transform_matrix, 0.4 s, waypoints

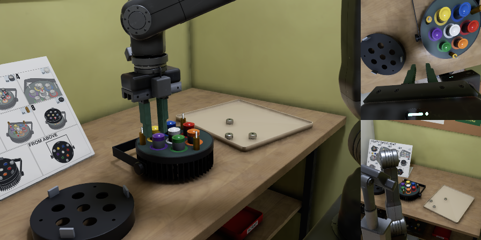R 446 220 154, 0 -1 -100, -20 -98 1, 26. Base. Camera -49 677 414, 64 -69 -34, -74 -67 -4
matrix: 0.979 -0.203 0.000 0.446 -0.203 -0.979 -0.009 0.220 0.001 0.009 -1.000 0.154; gripper: 0.026
base: 0.000 0.000 0.000

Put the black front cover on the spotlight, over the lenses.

matrix: 0.936 -0.351 -0.001 0.456 -0.351 -0.936 -0.002 0.298 0.000 0.002 -1.000 0.136
